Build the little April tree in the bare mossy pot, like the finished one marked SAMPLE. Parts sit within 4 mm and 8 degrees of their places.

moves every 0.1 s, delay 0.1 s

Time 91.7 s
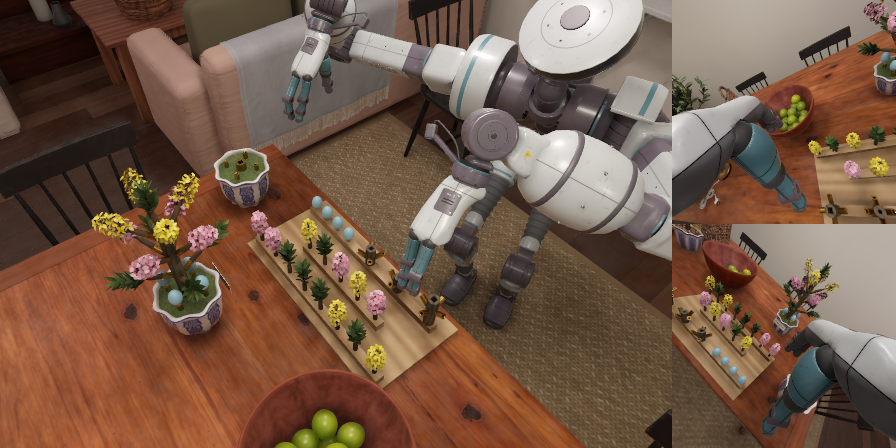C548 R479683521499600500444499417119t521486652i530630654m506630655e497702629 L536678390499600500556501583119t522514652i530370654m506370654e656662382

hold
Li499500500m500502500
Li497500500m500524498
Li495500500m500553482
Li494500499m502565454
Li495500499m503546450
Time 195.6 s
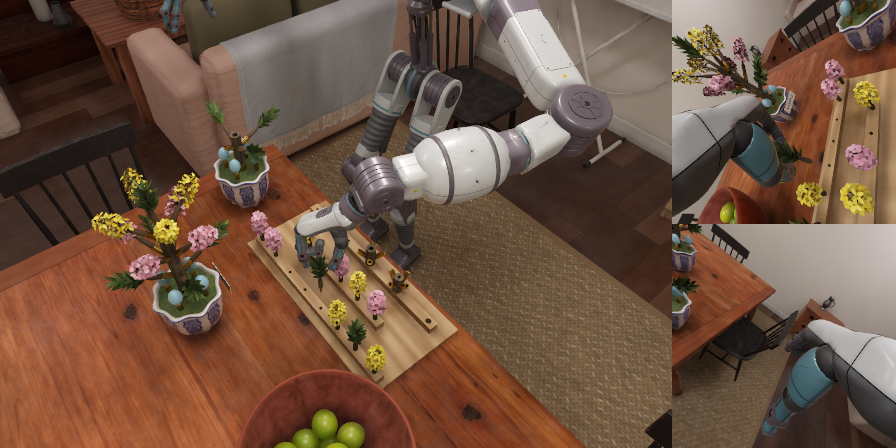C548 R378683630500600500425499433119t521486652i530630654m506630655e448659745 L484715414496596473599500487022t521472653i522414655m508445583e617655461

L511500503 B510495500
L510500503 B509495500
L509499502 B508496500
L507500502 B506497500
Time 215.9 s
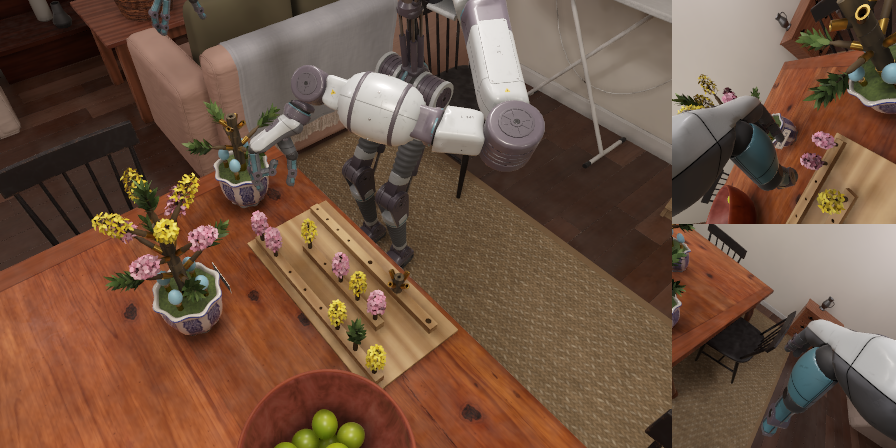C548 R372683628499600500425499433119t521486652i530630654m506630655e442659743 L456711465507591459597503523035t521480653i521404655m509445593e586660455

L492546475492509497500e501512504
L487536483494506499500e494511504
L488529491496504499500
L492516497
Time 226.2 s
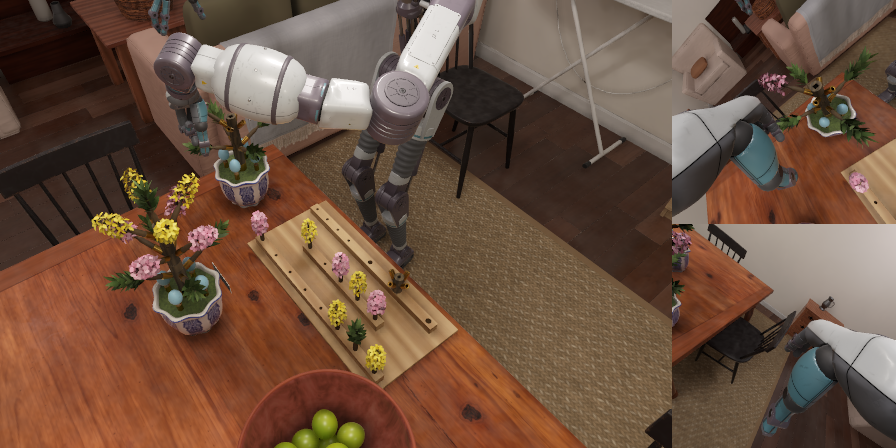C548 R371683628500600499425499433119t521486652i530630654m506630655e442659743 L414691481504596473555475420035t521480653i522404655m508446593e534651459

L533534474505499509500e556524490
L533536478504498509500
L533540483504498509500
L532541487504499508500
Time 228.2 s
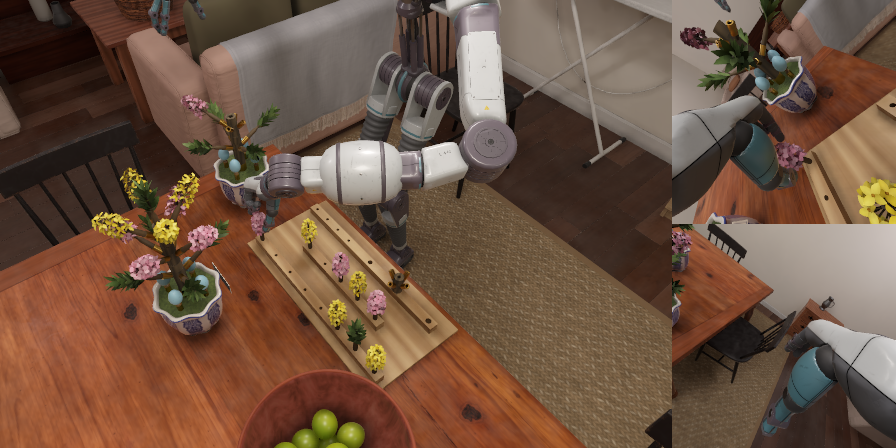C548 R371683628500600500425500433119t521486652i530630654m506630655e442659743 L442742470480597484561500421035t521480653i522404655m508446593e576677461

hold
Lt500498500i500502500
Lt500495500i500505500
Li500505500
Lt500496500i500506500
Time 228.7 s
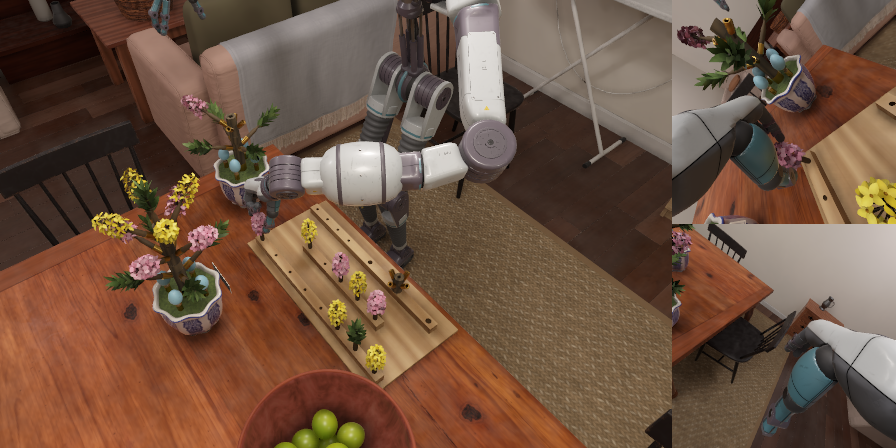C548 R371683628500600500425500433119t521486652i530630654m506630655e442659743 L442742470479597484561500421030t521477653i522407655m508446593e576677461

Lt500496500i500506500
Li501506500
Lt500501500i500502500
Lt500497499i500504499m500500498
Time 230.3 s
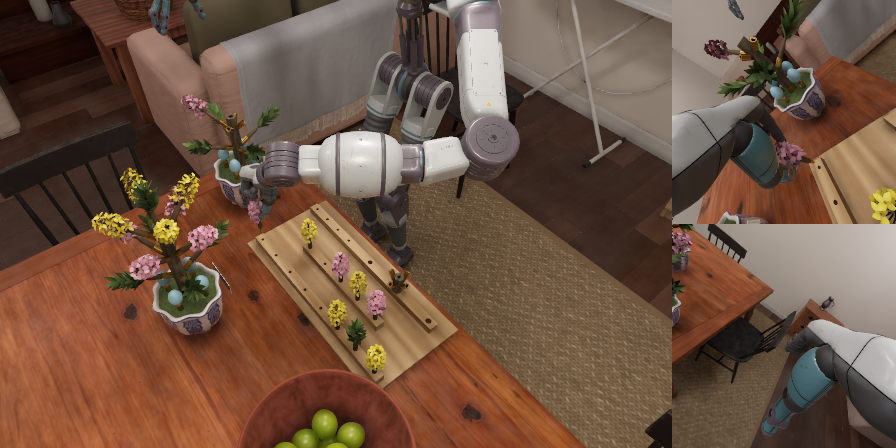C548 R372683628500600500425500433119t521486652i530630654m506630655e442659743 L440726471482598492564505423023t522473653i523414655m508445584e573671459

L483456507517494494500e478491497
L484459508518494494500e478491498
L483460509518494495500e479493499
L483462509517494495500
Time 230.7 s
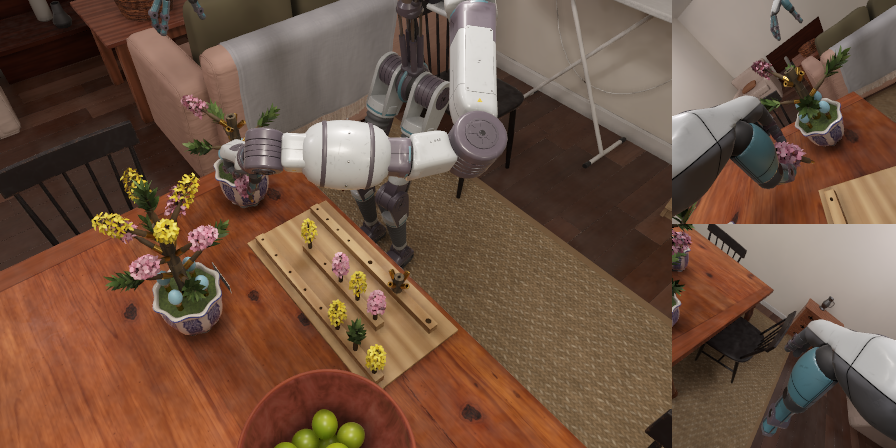C548 R371683628500600500425500433119t521486652i530630654m506630655e442659743 L433707475489598516571519432023t522473653i523414655m508445584e564667457

L483463510517494494500
L482462512517494494500
L481462515517494495500
L481464517516494495500
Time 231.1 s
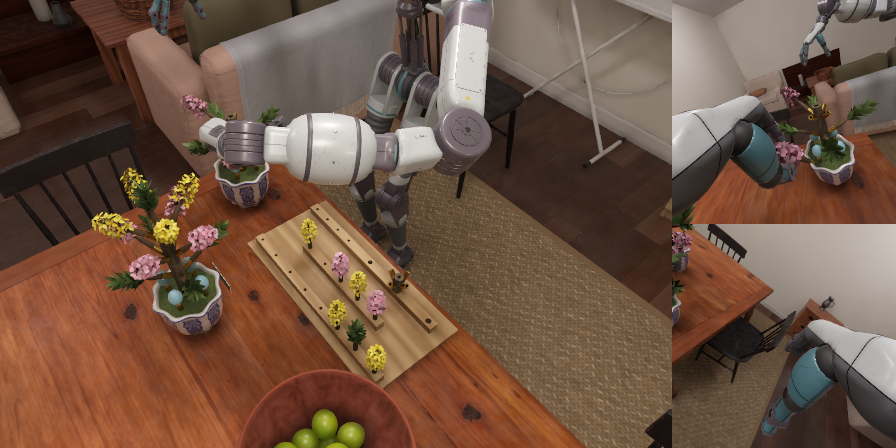C548 R371683628500600500425500433119t521486652i530630654m506630655e442659743 L426690481494592539578529445023t522473653i523414655m508445584e555666458

L484470518513495496500e485496502
L488479517509496498500e490497501
L493491514506498499500e496501501
L498501510504499499500e499505502
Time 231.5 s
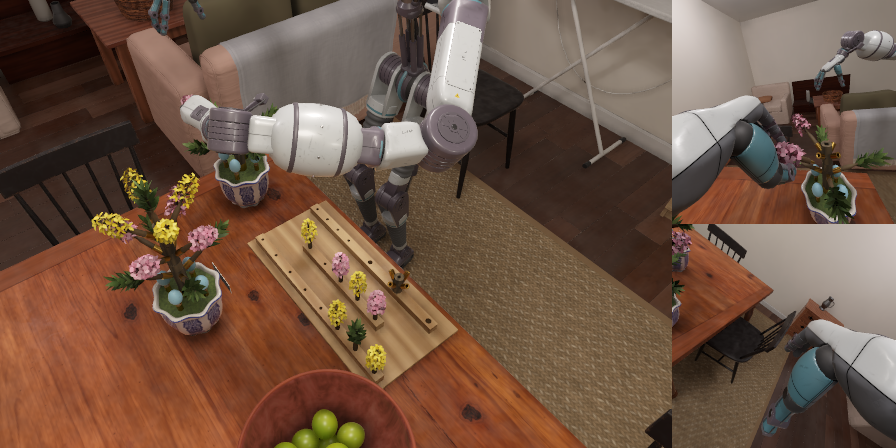C548 R371683628500600500425500433119t521486652i530630654m506630655e442659743 L419678489495584554583534455023t522473653i523414655m508445584e550665459

L500501505
hold
L500501500
hold
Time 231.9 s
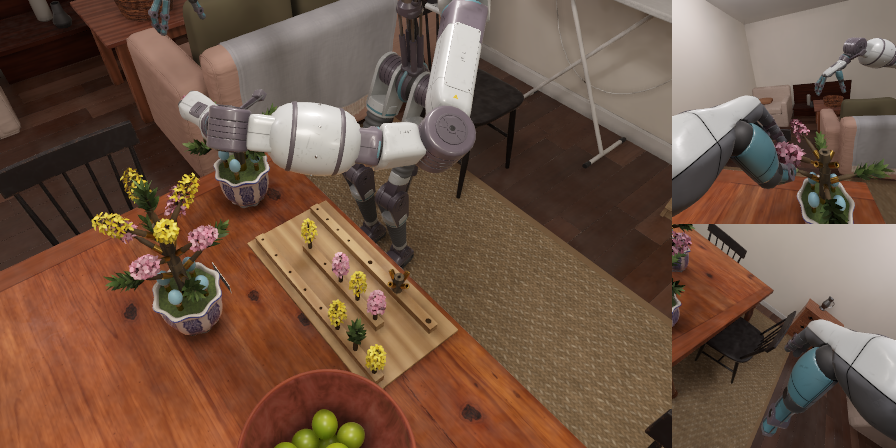C548 R371683628500600500425500433119t521486652i530630654m506630655e442659743 L419679491495583556583534457023t522473653i523414655m508445584e550666459

hold
hold
L501503502
L502506504500499501500
L502506505
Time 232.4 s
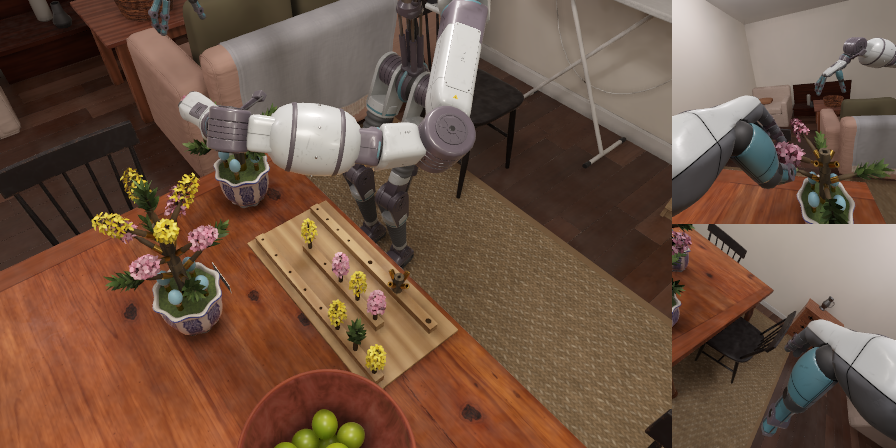C548 R371683628500600500425500433119t521486652i530630654m506630655e442659743 L419680491495583556583534457023t522473653i523414655m508445584e551667459

L501504504
L500503504
L499505504500501500500
L499506506500502500500
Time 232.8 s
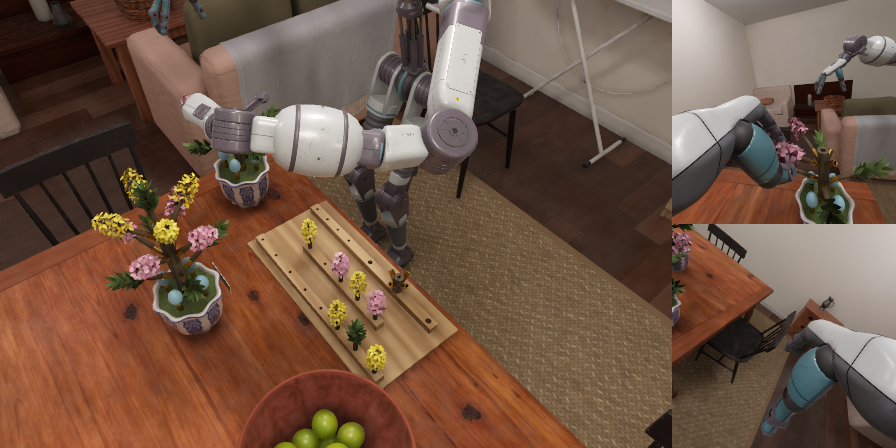C548 R372683628500600500425500433119t521486652i530630654m506630655e442659743 L419682493494583556583535457023t522473653i523414655m508445584e551668460

L498507507500503500500
L499507508
L500506507
L501504505
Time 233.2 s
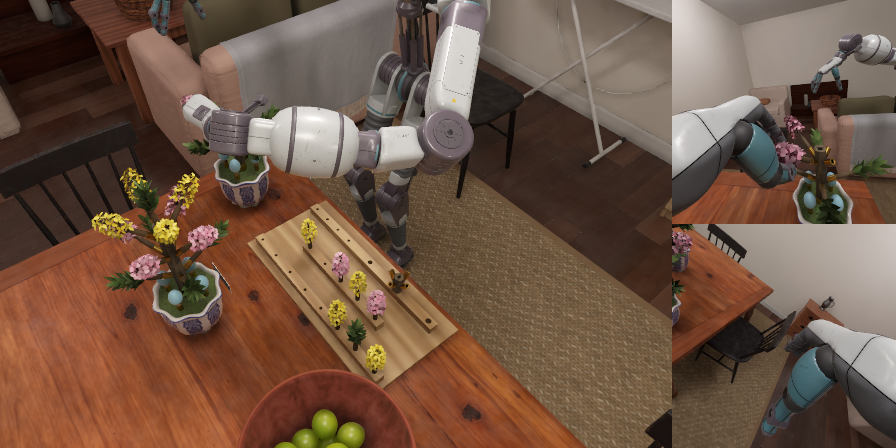C548 R371683628500600500425500433119t521486652i530630654m506630655e442659743 L419685496496583556582535455023t522473653i523414655m508445584e550670461

hold
Lt502496500m500500499
hold
hold
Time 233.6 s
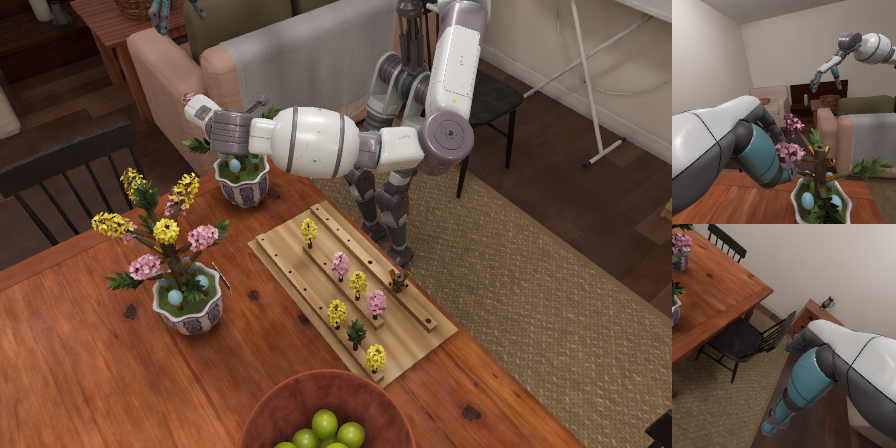C548 R372683628500600500425500433119t521486652i530630654m506630655e442659743 L419685497496583556582535455022t522472653i523414655m508445583e551670461

L500500500
Lt500497500
Lt500499500i500502500
Lt500500499i500499500
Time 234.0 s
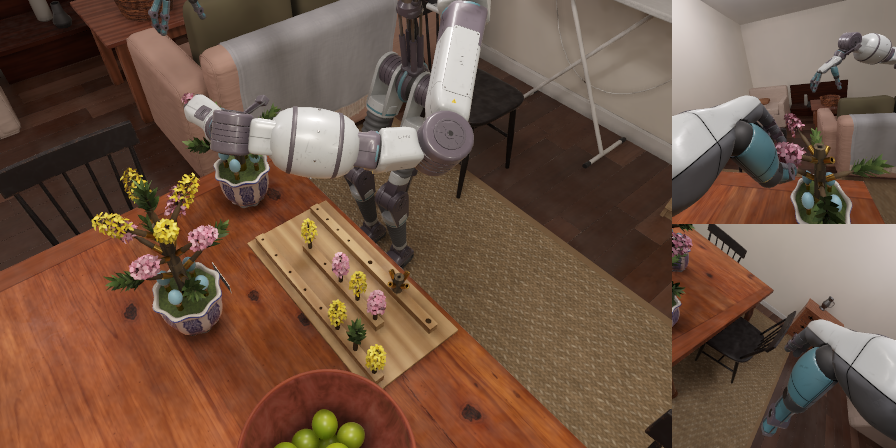C548 R371683628500600500425500433119t521486652i530630654m506630655e442659743 L419685497496583556582535455023t523473653i523414655m508445583e551670461

Lt500501500
Li500499500
Lt500501500i500499500
Lt500502500i500498500
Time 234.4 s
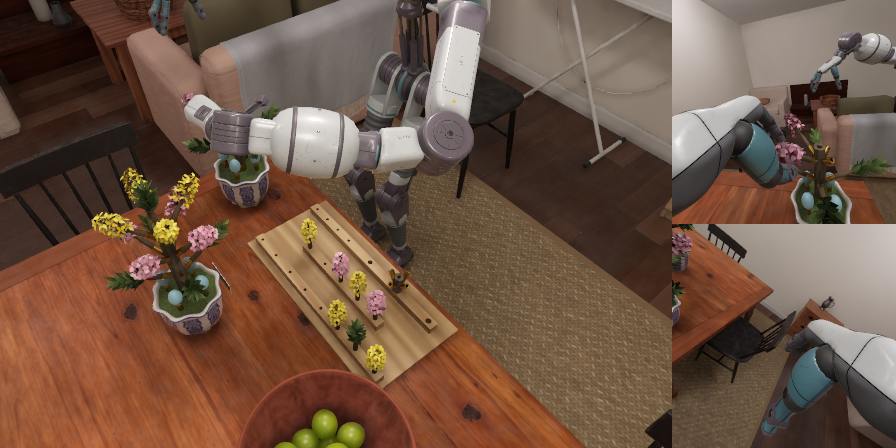C548 R371683628500600500425500433119t521486652i530630654m506630655e442659743 L419685497496583556582535455025t523474653i523413655m508445583e551670461

Lt500503500i499497500
Li500498500
Lt500501500i500497500m500500504
Lt500499500i500499500m500500507
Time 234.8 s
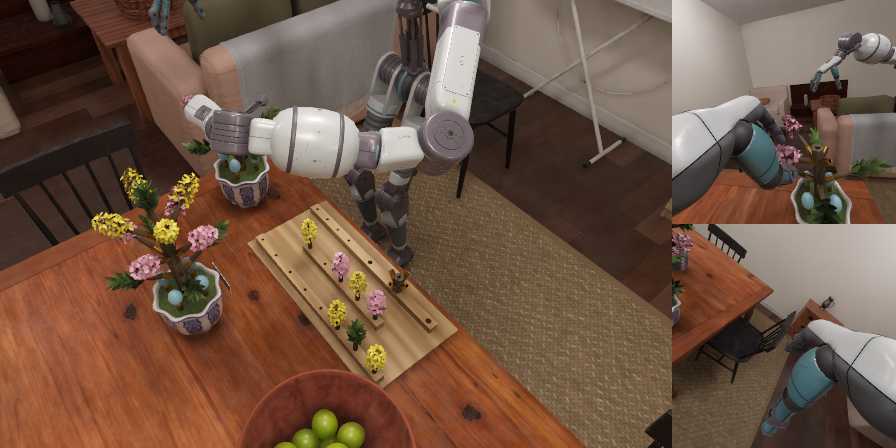C548 R371683628500600500425500433119t521486652i530630654m506630655e442659743 L419685497496583556582535455029t522477653i522409655m508446584e551670461

L499493492t499502500i499496500m500500507
L498484481499499499500t499504500i499495500m500500505
L505481469496497499500e506481490
L517487461493495498500m500500502e522479487
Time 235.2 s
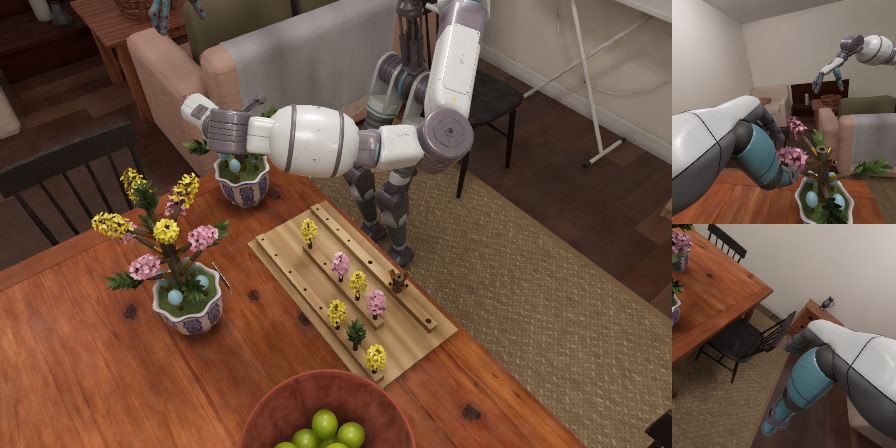C548 R371683628500600500425499433119t521486652i530630654m506630655e442659743 L420680490496584554583533456034t522479653i521404655m508446592e551666459

L530497458491492498500e537483487
L537505461490491498500e546486489
L541514465489490498500e551488491
L541519468488489497500
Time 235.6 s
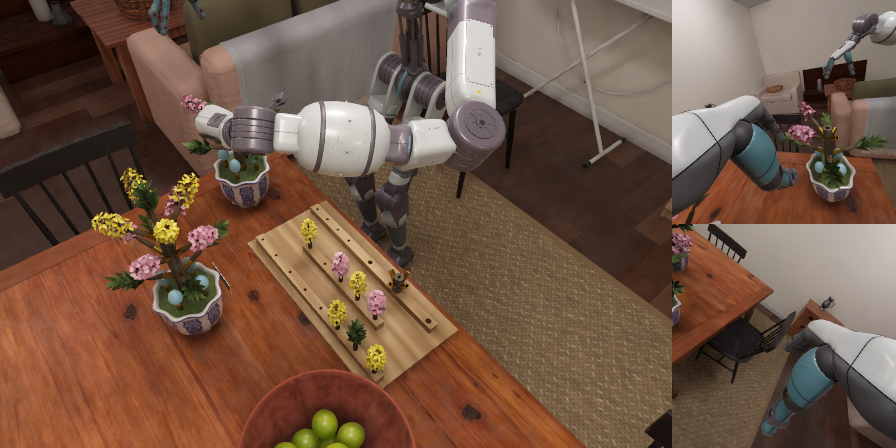C548 R372683628500600500425499433119t521486652i530630654m506630655e442659743 L434682473492591541589525463035t522480653i521404655m508446593e569660454

L541521470487489497500
L541522472486489497500
L542524474486488497500
L542525475486488497500
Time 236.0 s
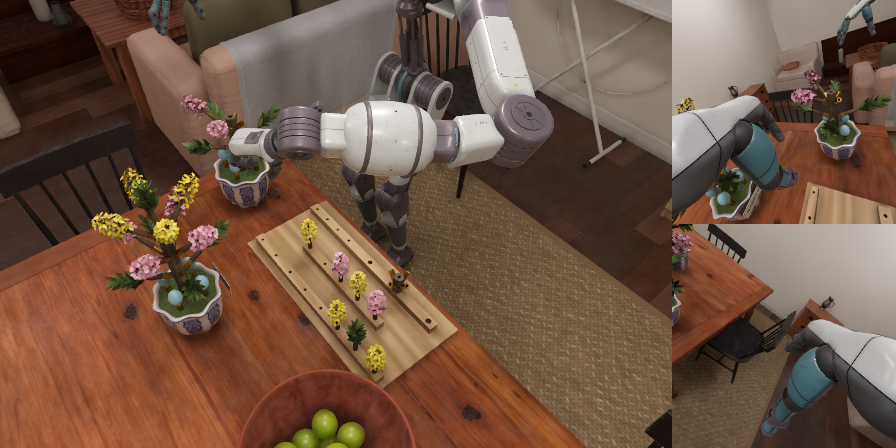C548 R371683628500600500425499433119t521486652i530630654m506630655e442659744 L452692460491597521596514475035t522480653i521404655m508446593e591655454

L542526475487488497500e547484504
L541528476487488497500e544483506
L540529477486489497500
L540529478486489497500
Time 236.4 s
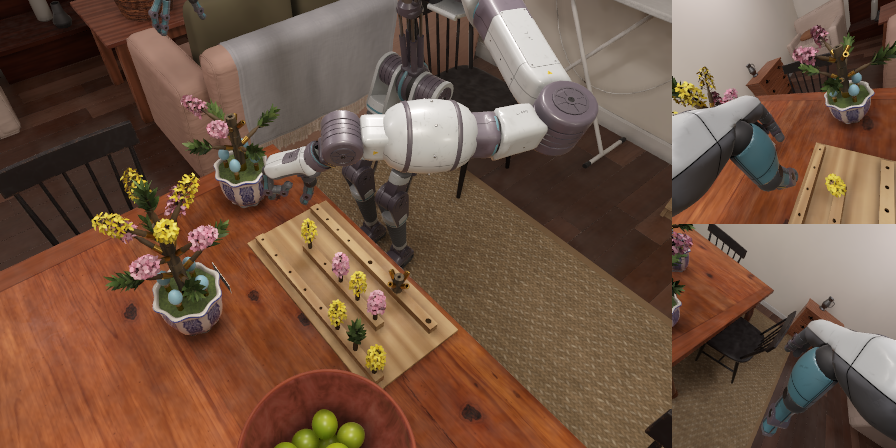C548 R371683628499600500425499433119t521486652i530630654m506630655e442659743 L470703449494600500599506490035t522480653i521404655m508446593e611648457

L540532479488489497500
L540532479488490498500
L538533480489491498500
L536534482490491497500
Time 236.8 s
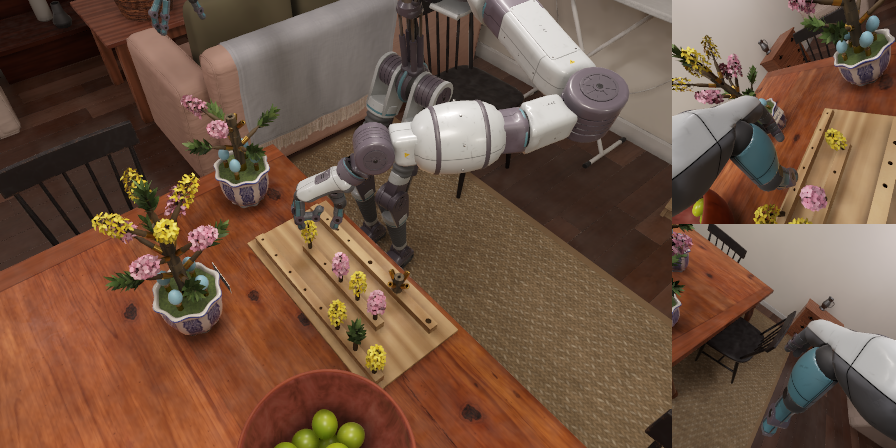C548 R372683628500600500425499433119t521486652i530630654m506630655e442659743 L487717440499598482600502505035t522480653i521404655m508446593e625645462

L527530486492493498500
L517525491494496499500
L509516495496498499500
hold
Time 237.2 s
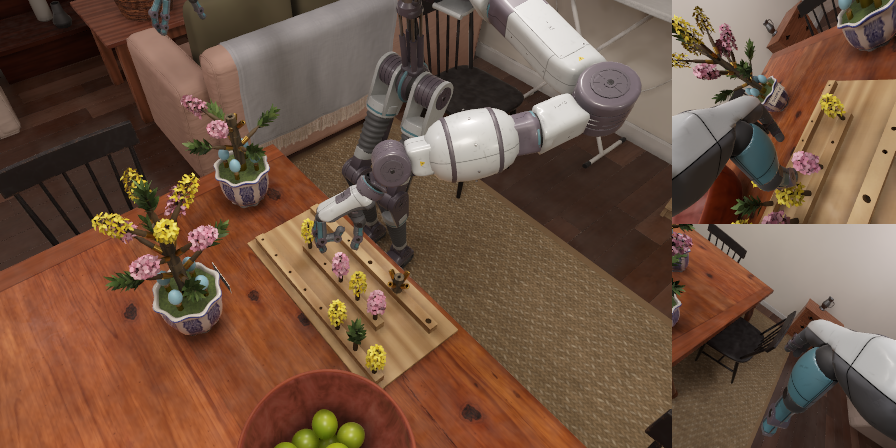C548 R372683628500600500425500433119t521486652i530630654m506630655e442659743 L496728435503596474599501512035t522480653i521404655m508446593e629645464

hold
hold
L500511500500499500500
L500521500
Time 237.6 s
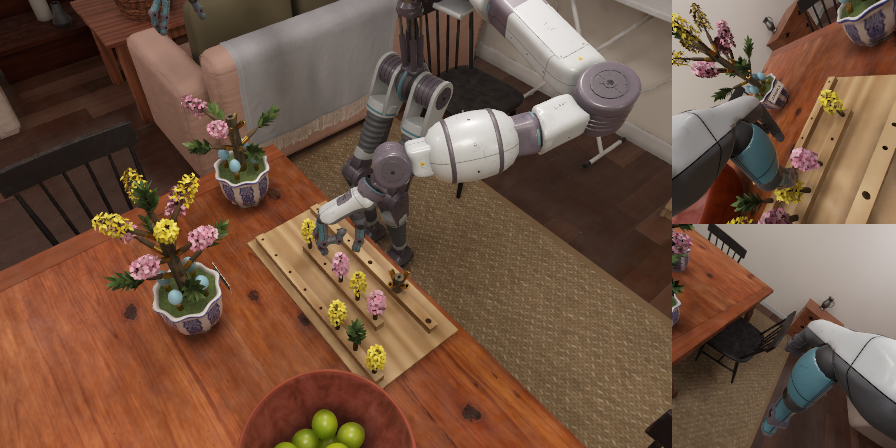C548 R371683628500600500425499433119t521486652i530630654m506630655e442659743 L496729435503596473599501513035t522480653i521404655m508446593e629645464

L500526501
L499523500500500500500
L500521500
L500516500
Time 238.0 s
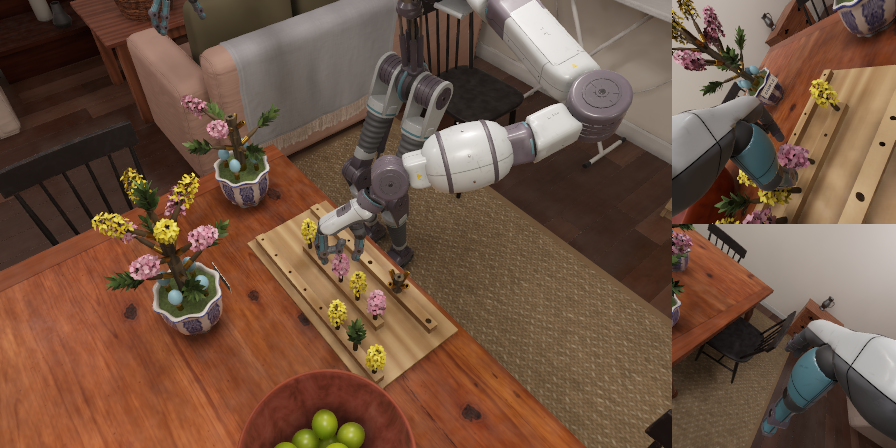C548 R371683628500600500425500433119t521486652i530630654m506630655e442659743 L496739435503596474599500513035t522480653i521404655m508446593e627650464

L500508500
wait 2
Lt500498500i500502500
Lt500495500i501505500
Lt500495500
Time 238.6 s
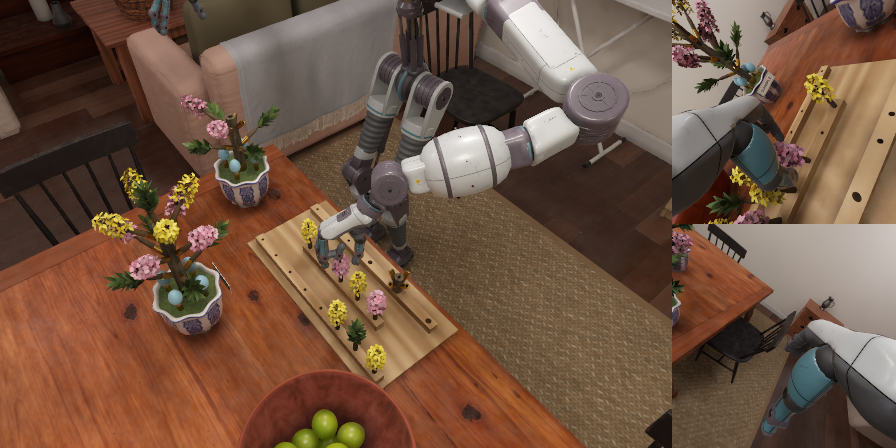C548 R371683628500600500425500433119t521486652i530630654m506630655e442659743 L496741435503596473599500513034t522479653i522405655m508446593e627651464

L500501500t500496500i500505500
Lt500497500i500505500
Lt500497500i500505500
Lt500497500i501505500
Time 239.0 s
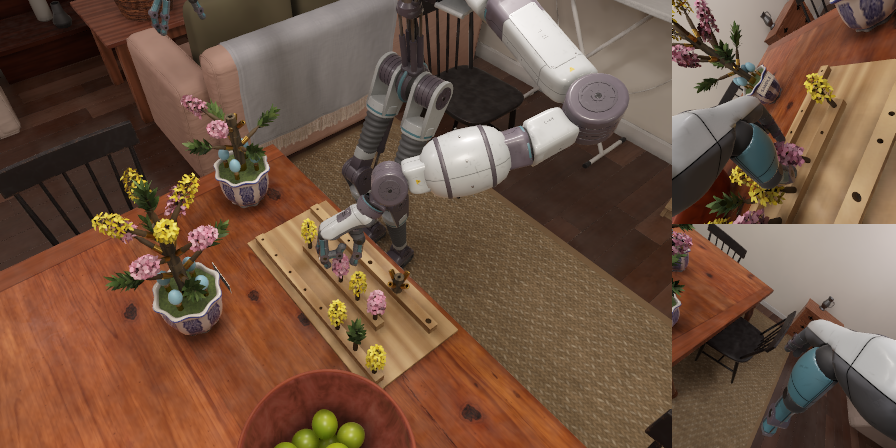C548 R371683628500600500425500433119t521486652i530630654m506630655e442659743 L496742435503596473599500513025t522474653i522411655m509446593e627651465

Lt500496500i501505500
Lt499500500i500501500
Lt500497499i500504499m500500498
Lt500496499m500501496
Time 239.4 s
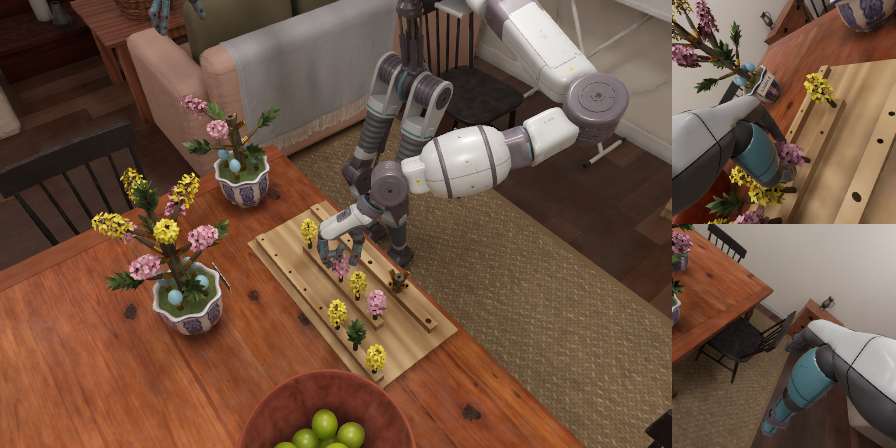C548 R371683628500600500425500433119t521486652i530630654m506630655e442659743 L496742435503596473599500513023t521473653i523414655m509446593e627651465

Lt500494499i500505499
Lm500500496
Lt501495500m500500496
Lm500500496
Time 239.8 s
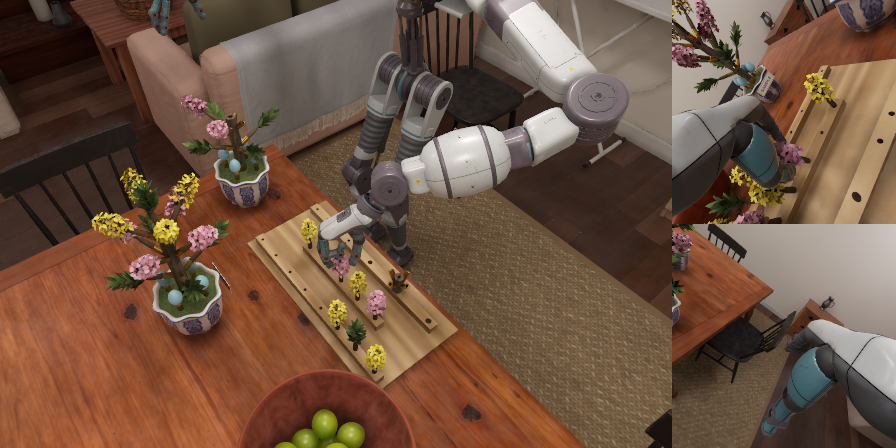C548 R371683628500600500425500433119t521486652i530630654m506630655e442659743 L496742435503596473599500513021t521472653i523415655m509446588e627651464

L500498500m500500497
L500487500
L499476502e503487498
L496469511498503498500m500499499
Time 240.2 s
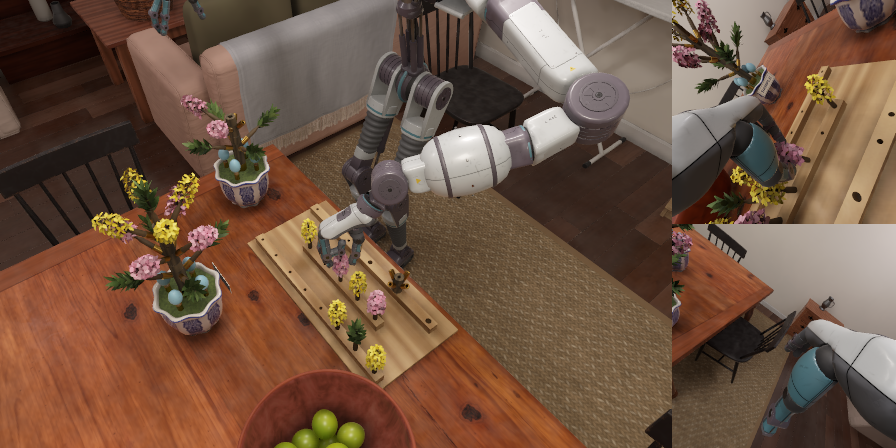C548 R371683628500600500425500433119t521486652i530630654m506630655e442659743 L496738435503596473599500513020t522471653i523415655m509446584e628648464

L492468523497507497500
L487469535496510496500
L484471543495512496500
L482474547494514495500t500496499i501505499
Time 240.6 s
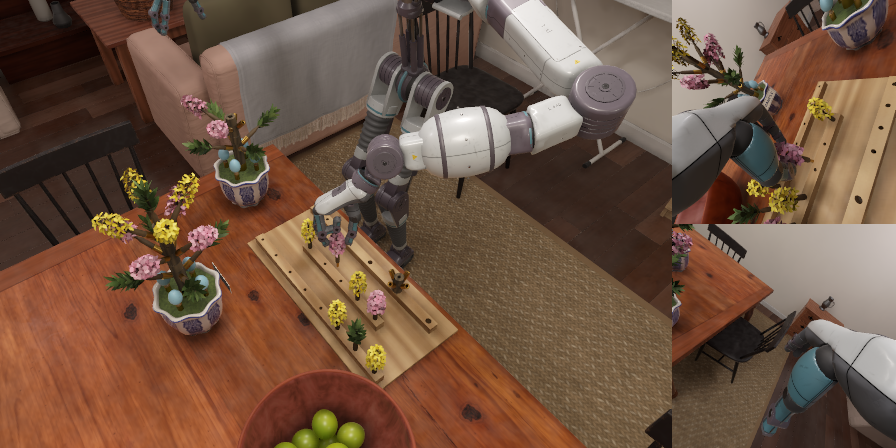C548 R372683628500600500425500433119t521486652i530630654m506630655e442659743 L492725446504595468600496502020t522471653i523415655m509445583e626647463

L482476547494515494500
L481477548494515494500
L481478548493515494500e470509490
L481479547493516494500
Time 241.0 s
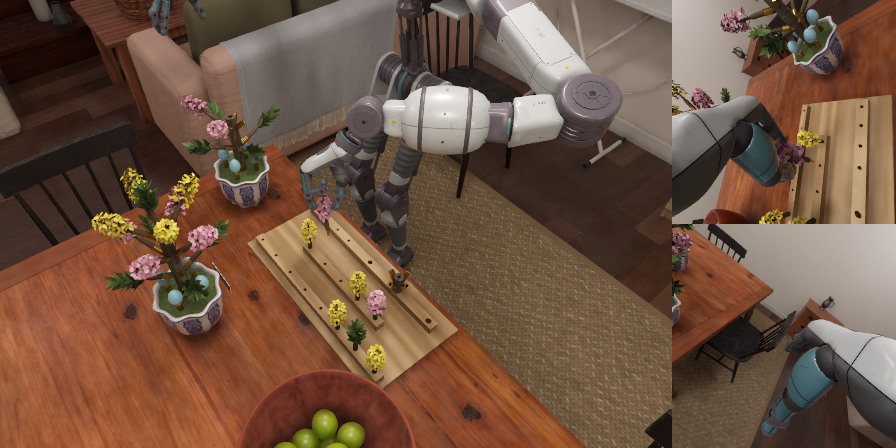C548 R371683628500600500425500433119t521486652i530630654m506630655e442659743 L484715466504591458598488482020t522471653i523416654m509445583e616650459

L482479546493517494500
L482481546493517494500
L482481545493516494500
L482482544493516494500
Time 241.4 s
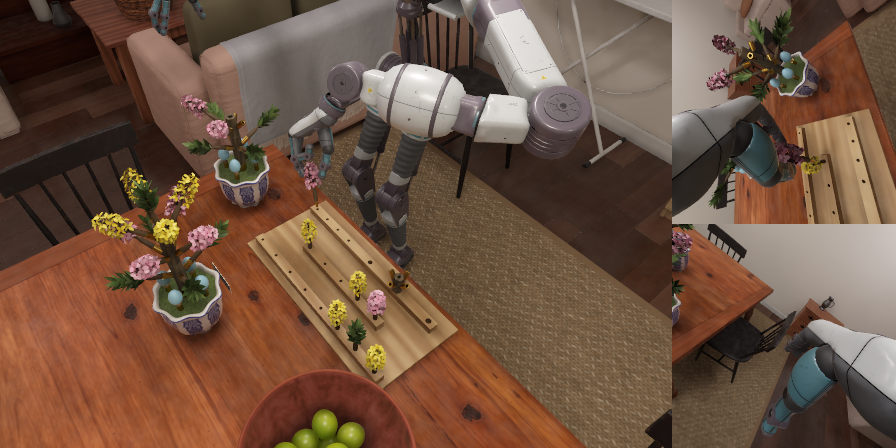C548 R371683628500600500425500433119t521486652i530630654m506630655e442659743 L476706485500585448589476460020t522471653i523416654m509445583e598655456

L481482544493516493500e444505494
L481482544492516493500e440502495
L481482543492516494500e438501498
L481484543493517494500e437500501
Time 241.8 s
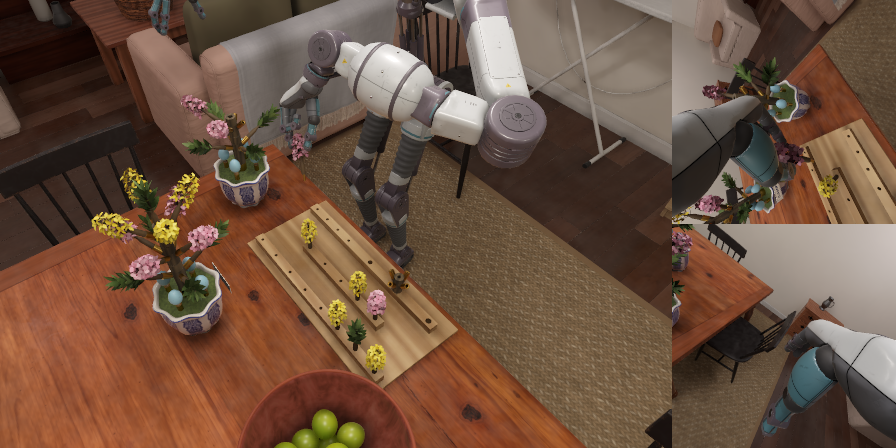C548 R371683628500600500425500433119t521486652i530630654m506630655e442659743 L467698503494579439575463445020t522471653i523416654m509445583e574657453

L480483544493517494500e434497505
L478482544493516494500e432494509
L477483545493516494500e430491513
L476483545493516494500
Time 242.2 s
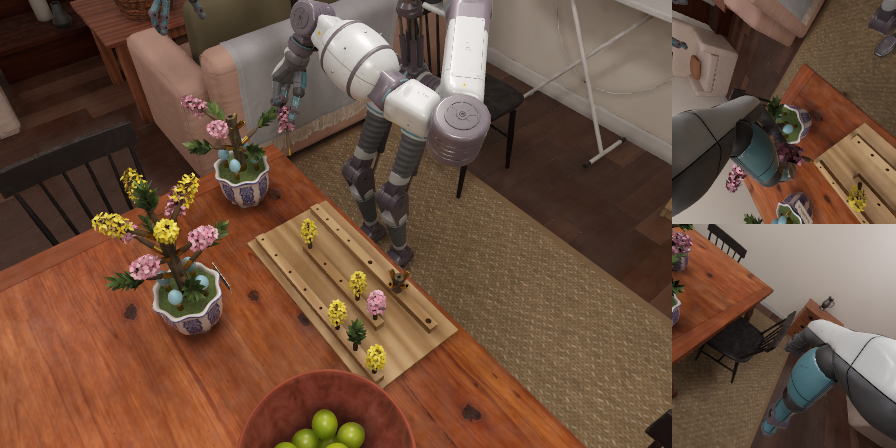C548 R372683628499600500425500433119t521486652i530630654m506630655e442659743 L457690521485573433556451433020t522471653i523416654m509445583e545654456

L475483545493516494500
L472483544493515495500
L471484542493514495500
L468485539494513495500
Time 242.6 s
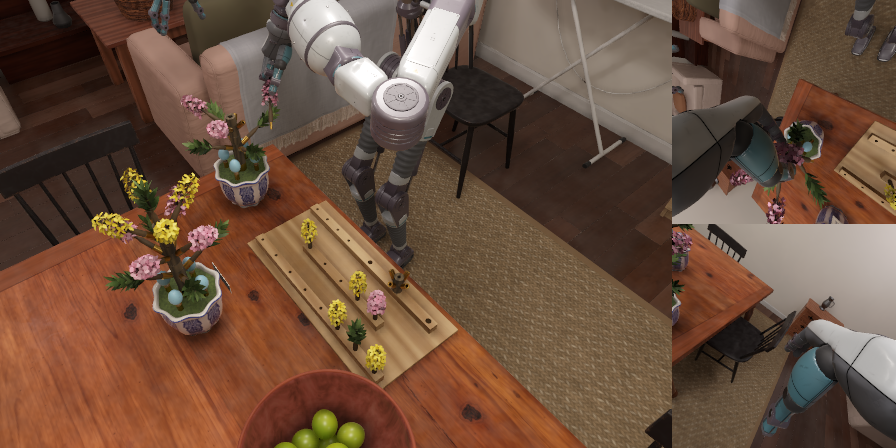C548 R371683628500600500425500433119t521486652i530630654m506630655e442659743 L446683540475567430535439429020t522471653i523416654m509445583e516648466

L465487533495512496500
L466493520497510497500
L471498507498507498500
L481501498499505499500
